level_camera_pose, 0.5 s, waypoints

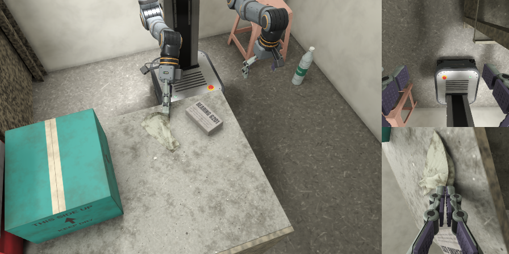R -79 777 582, -6 64 -76, 16 76 63, 1. L 261 762 739, 0 100 0, -95 0 -32, 106. Camera 1590, 1 84 55, 100 -1 0
R480694396494564424516576563001 L565690435500600500405500468106

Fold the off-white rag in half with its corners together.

R478693397503564423547567558000
